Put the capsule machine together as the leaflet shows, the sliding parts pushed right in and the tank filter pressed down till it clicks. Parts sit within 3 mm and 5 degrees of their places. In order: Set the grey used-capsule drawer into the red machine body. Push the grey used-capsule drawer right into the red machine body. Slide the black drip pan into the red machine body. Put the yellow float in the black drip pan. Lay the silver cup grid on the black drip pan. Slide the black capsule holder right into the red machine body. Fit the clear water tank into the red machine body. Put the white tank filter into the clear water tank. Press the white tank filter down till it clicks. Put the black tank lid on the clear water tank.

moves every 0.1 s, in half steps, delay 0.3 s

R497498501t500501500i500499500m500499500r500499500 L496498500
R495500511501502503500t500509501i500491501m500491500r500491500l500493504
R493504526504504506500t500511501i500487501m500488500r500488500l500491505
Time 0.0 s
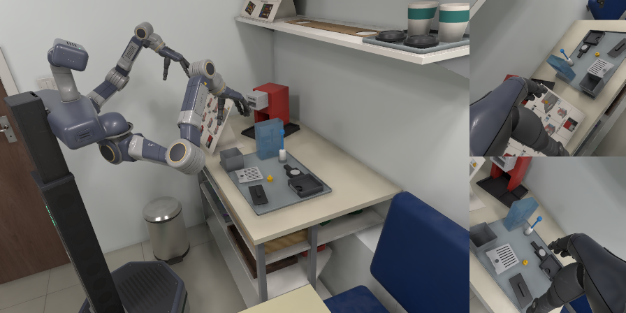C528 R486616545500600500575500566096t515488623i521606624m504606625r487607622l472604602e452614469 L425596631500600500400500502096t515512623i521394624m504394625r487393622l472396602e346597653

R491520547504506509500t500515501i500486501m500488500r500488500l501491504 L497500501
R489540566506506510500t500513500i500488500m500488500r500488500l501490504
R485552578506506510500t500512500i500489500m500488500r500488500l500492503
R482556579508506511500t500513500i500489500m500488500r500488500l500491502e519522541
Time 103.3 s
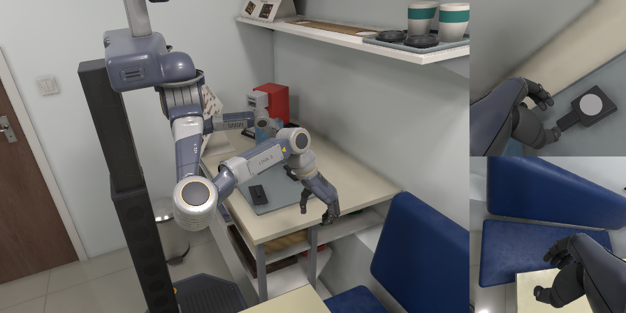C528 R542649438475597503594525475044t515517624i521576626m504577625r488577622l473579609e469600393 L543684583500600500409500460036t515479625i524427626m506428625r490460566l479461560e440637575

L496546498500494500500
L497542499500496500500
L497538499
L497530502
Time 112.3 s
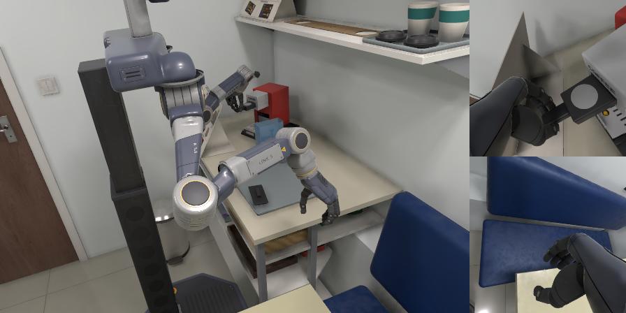C528 R542649438475597503594525475044t515517624i521576626m504577625r488577622l473579609e469600393 L489653665507600505566499424018t515471624i524438626m506438625r490457556l478458551e448628592

hold
hold
L500498500503498501500
L501496502
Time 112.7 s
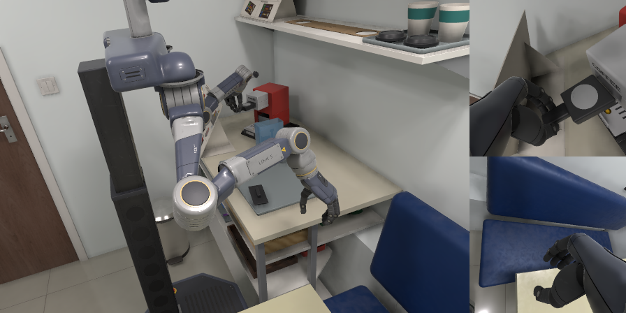C528 R542649438475597503594525475044t515517624i521576626m504577625r488577622l473579609e469600393 L488653665507600504566498424018t515471624i524438626m506438625r490457556l478458551e448628591

L503496505
L504498507
L506500506
L506500506
L497498499
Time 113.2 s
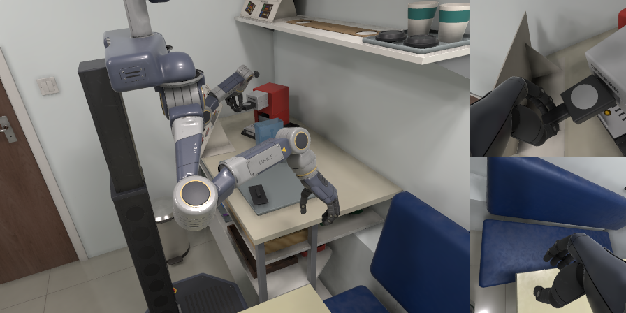C528 R542649438475597503594525475044t515517624i521576626m504577625r488577622l473579609e469600393 L489653665507600505566499425018t515471624i524438626m506438625r490457556l478458551e448628592

L497496499
L498498501500500500500
hold
hold
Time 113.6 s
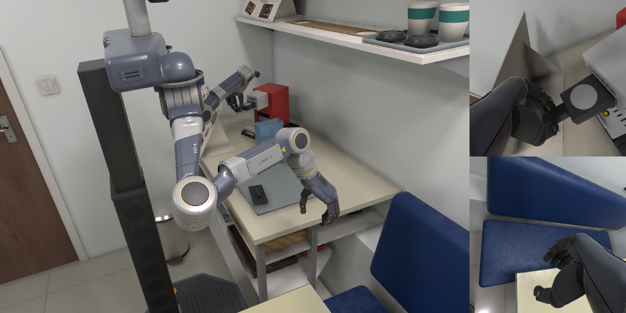C528 R542649438475597503594525475044t515517624i521576626m504577625r488577622l473579609e469600393 L489653666507600505566499425018t515471624i524438626m506438625r490457556l478458551e449627592

hold
L495496496
L491496494
L491500494
hold
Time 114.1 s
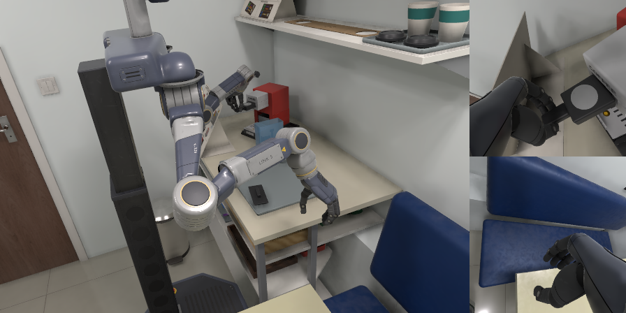C528 R542649438475597503594525475044t515517624i521576626m504577625r488577622l473579609e469600393 L490653666507600505566499425018t515471624i524438626m506438625r490457556l478458551e449627592

hold
L497498499
hold
L498500501
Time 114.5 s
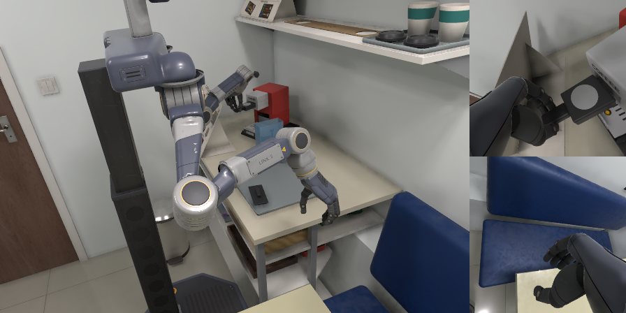C528 R542649438475597503594525475044t515517624i521576626m504577625r488577622l473579609e469600393 L489653665507600505566499425018t515471624i524438626m506438625r490457556l478458551e448628591

L499502503499498498500
L502502503
L505500504
L506498506
L507498507
L504498507
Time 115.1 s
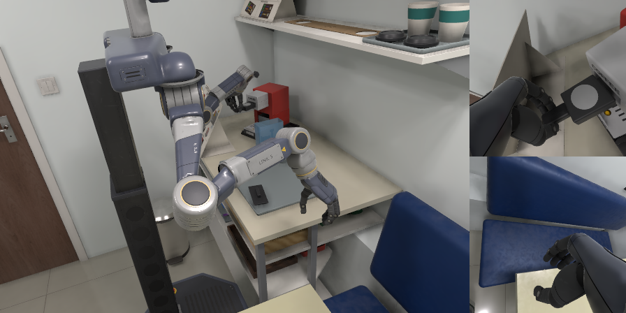C528 R542649438475597503594525475044t515517624i521576626m504577625r488577622l473579609e469600393 L489654666507600505567498426018t515471624i524438626m506438625r490457556l478458551e449627592

L503498505
L505498504500500500500
L505498504
L502498503
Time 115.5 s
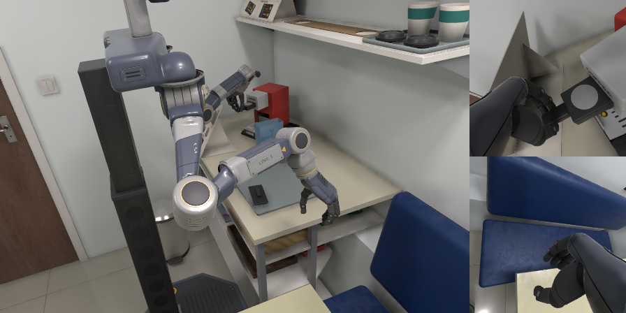C528 R542649438475597503594525475044t515517624i521576626m504577625r488577622l473579609e469600393 L491654667507600504567498426018t515471624i524438626m506438625r490457556l478458551e450626593

hold
hold
hold
L507498507
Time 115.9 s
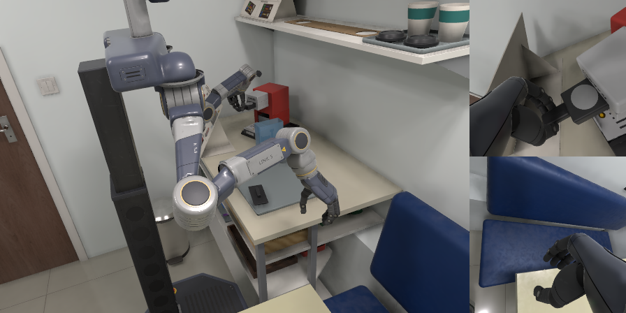C528 R542649438475597503594525475044t515517624i521576626m504577625r488577622l473579609e469600393 L492654668507600504567499426018t515471624i524438626m506438625r490457556l478458551e451625594

L517498518t503470489
L522498522
L520500520
L520500520
L519498518
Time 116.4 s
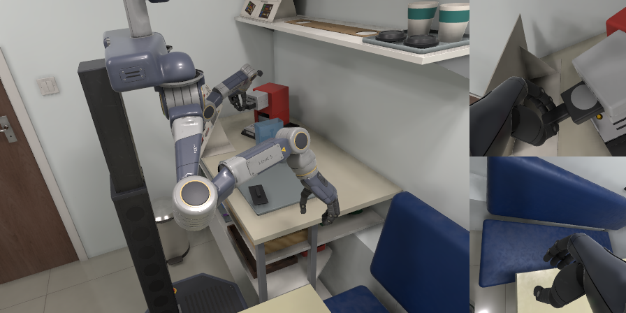C528 R542649438475597503594525475044t515517624i521576626m504577625r488577622l473579609e469600393 L495654670507600504567499426018t515471624i524438626m506438625r490457556l478458551e454622596

L517496515
L513498513
L512498511
L511498509
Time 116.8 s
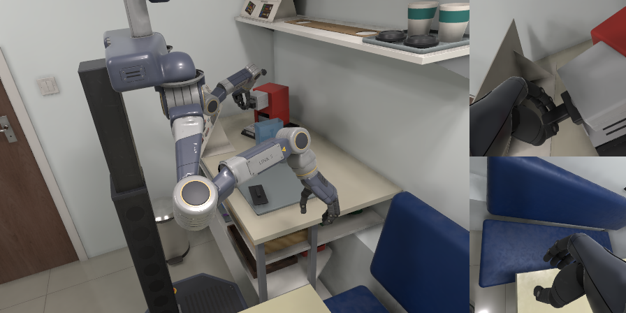C528 R542649438475597503594525475044t515517624i521576626m504577625r488577622l473579609e469600393 L499654674507600504567499426018t514471625i524438626m506438625r490457556l478458551e457618599

L506498506
hold
hold
hold
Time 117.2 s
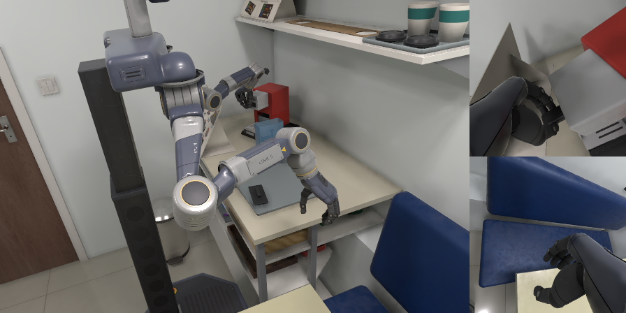C528 R542649438475597503594525475044t515517624i521576626m504577625r488577622l473579609e469600393 L503654677507600504567499426018t514471625i524438626m506438625r490457556l478458551e460614601

hold
L499498503500502500500
L503498505
L504498507
L506498508t505470488m500511496
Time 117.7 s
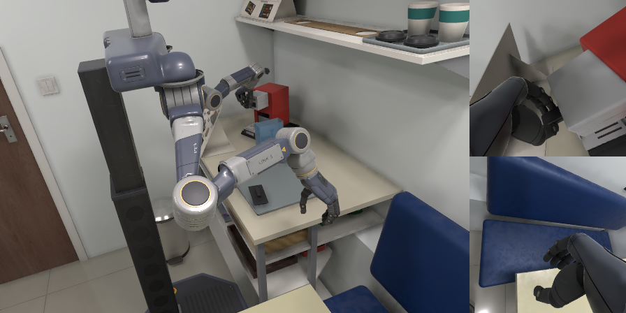C528 R542649438475597503594525475044t515517624i521576626m504577625r488577622l473579609e469600393 L503654677507600504567499426018t514471625i524438626m506438625r490457556l478458551e460614601

L498500501
hold
hold
hold
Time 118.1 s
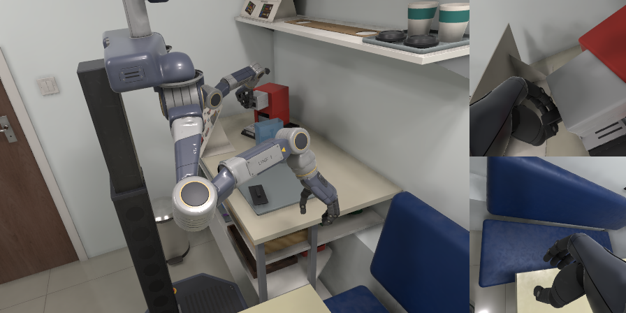C528 R542649438476597503594524475044t515517624i521576626m504577625r488577622l473579609e469600393 L503654677506600504567499426018t514471625i524438626m506438625r490457556l478458551e461613602

hold
hold
L498500501
hold
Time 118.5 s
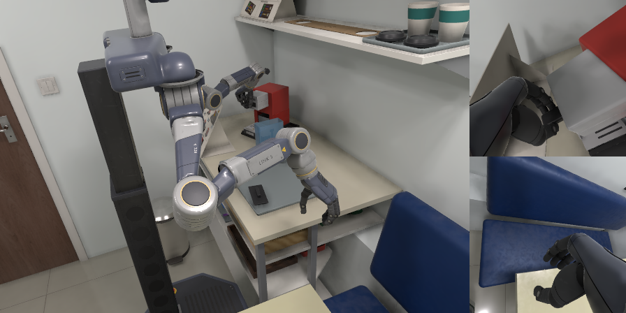C528 R542649438475597503594525475044t515517624i521576626m504577625r488577622l473579609e469600393 L503654677507600504567499426018t515471624i524438626m507438625r490457556l478458551e460614601

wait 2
L498500501500500500500t503478493i498512496m499508497
Lt501494498i500504499m500502499
Lt500501500i500499500m500499500
Lt500502500i500498500m500498500
